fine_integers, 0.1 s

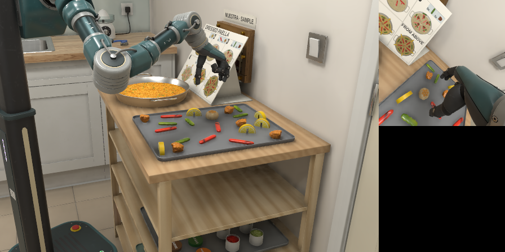R 426 -431 155, 0 0 -100, 97 -25 0, 84, tips 15 -4 124, 23 93 126, 6 98 125, -10 40 66, -21 39 60. Base. Camera -540 -1327 519, 64 66 -38, 72 -69 1
42636,-43068,15516,-24823,-19240,38,8412,1529,-362,12433,2318,9340,12554,608,9760,12531,-974,3992,6628,-2147,3908,5970,0,0,0

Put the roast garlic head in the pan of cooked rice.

43333,-43007,11343,-24301,-19875,38,6544,1529,838,12433,2418,8940,12554,608,8560,12531,-979,3995,6611,-2130,3909,5966,-3,0,0
